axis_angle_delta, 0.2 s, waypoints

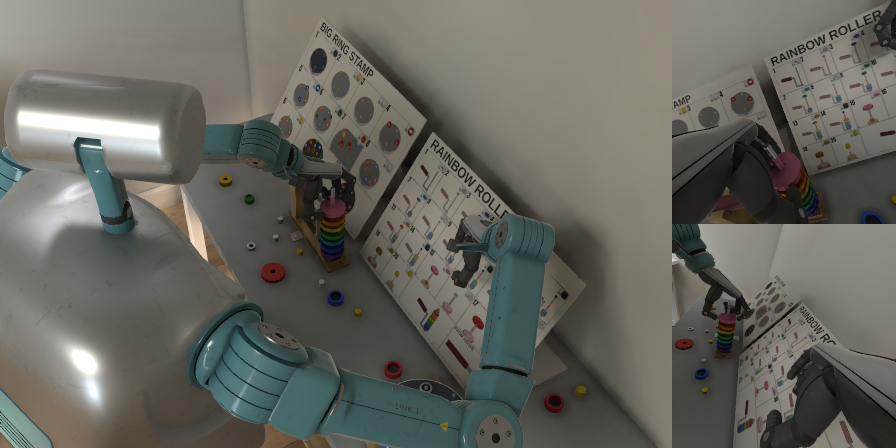R 519 -230 1002, -17 26 -95, 82 57 0, 32, tips 16 14 109, 15 80 109, 7 44 74. L 520 43 943, -2 -31 -95, -100 8 0, 33, tips 16 -14 109, 15 -80 109, 7 -43 71. Base. Camera -254 -628 1975, 53 45 -72, 66 -75 1

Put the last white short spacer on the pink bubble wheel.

right position: 0.0 0.0 0.0; gripper: 3.2; thumb: 0.0 0.0 0.0; index: 0.1 0.0 0.0; middle: 0.0 0.0 -0.1
left gripper: 3.3; thumb: 0.0 0.0 0.0; index: 0.0 0.0 0.0; middle: 0.0 0.0 0.3
base: 0.0 0.0 0.0
